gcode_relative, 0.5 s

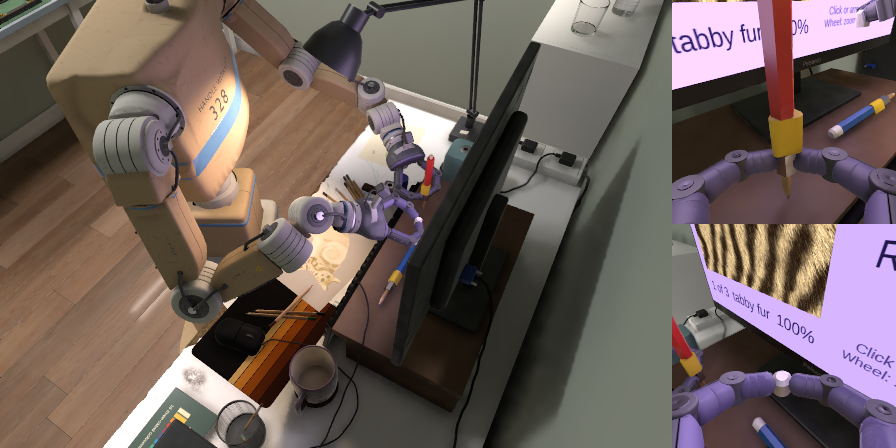R 502 -238 280, 89 25 -39, 25 -97 -3, 9, tips 0 -14 130, 0 11 131. L 537 -102 193, 41 -87 -26, -91 -42 -3, 9, tips 0 14 130, 0 -11 131. Base. Camera 373 -811 1020, -4 61 -79, 100 3 -3

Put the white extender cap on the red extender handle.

T1 G91 G1 X26.2 Y110.3 Z47.2 A-1.4 B-1.9 C4.3 S0.0
T2 G91 G1 X0.0 Y0.3 Z0.0 A0.0 B0.0 C0.0 S0.0
